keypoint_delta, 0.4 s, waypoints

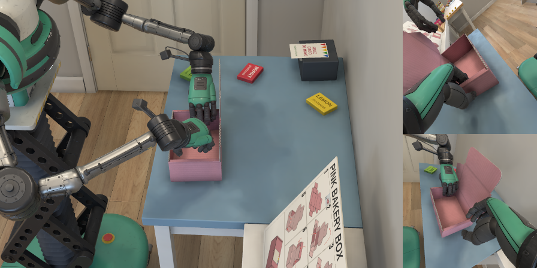R -88 1073 1132, -16 95 27, 72 -8 69, 29, tips 15 25 124, 21 70 126, 4 67 124, -13 68 121, -27 71 109. L -70 1193 1364, -2 100 -6, 3 7 100, 3, tips 16 -36 122, 21 -54 126, 4 -54 125, -13 -55 121, -28 -56 108. Base. Camera 2080, -3 67 74, 100 5 0

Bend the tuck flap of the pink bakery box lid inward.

R503501500469504471529498529t500463498i495535498m502476454r503472446l506468457 L501514501498500496499501505t504470486i498521490m501509496r500502499l501501500 B500500500
